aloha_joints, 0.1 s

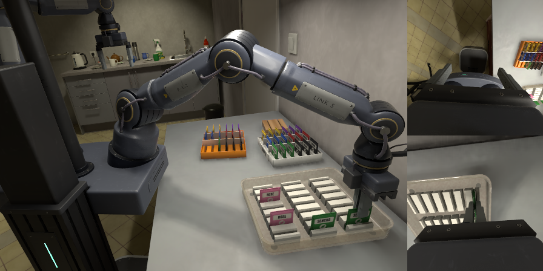R joints 117 49 19 50 -10 64 -26, -118 -765 67, 0 0 -100, -98 -22 0, 4. L joints -42 23 1 83 -15 87 46, 377 -1 381, 0 0 -100, 0 -100 0, 110. Torso joints 565. Base. Camera -605 -508 500, 89 17 -41, 13 -99 -11
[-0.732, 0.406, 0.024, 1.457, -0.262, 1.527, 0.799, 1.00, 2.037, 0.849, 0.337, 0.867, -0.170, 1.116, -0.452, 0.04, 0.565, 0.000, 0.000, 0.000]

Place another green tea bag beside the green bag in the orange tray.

[-0.731, 0.406, 0.024, 1.457, -0.262, 1.526, 0.799, 1.00, 2.040, 0.836, 0.338, 0.866, -0.167, 1.130, -0.454, 0.04, 0.565, 0.000, 0.000, 0.000]
